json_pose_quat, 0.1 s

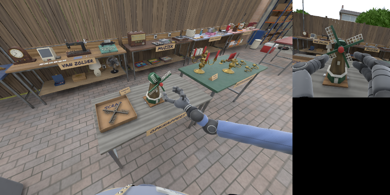R 743 -159 276, 86 51 -1, 51 -86 9, 72, tips 0 -48 176, 15 46 178, -15 46 178. Base. Camera 138 -3 767, 74 4 -68, 5 -100 -1
{"arm": {"position": [0.743, -0.159, 0.276], "rotation": [0.156, -0.675, -0.216, -0.688], "gripper": 0.072, "thumb": [0.000, -0.048, 0.176], "index": [0.015, 0.046, 0.178], "middle": [-0.015, 0.046, 0.178]}, "base": [0.000, 0.000, 0.000]}

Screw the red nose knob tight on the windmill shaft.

{"done": true}
